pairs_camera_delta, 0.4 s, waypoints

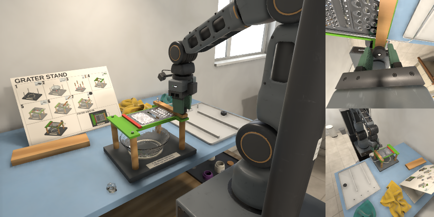R 68 -5 741, 2 93 37, 58 -31 75, 39. Base. Camera 1305, -2 -93 -36

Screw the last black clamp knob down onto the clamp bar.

position x=+20 y=-30 z=+21 rotation rx=-0.5 ry=-17.8 rz=-7.4 | base forward=+0 left=+0 turn_left=+0.0
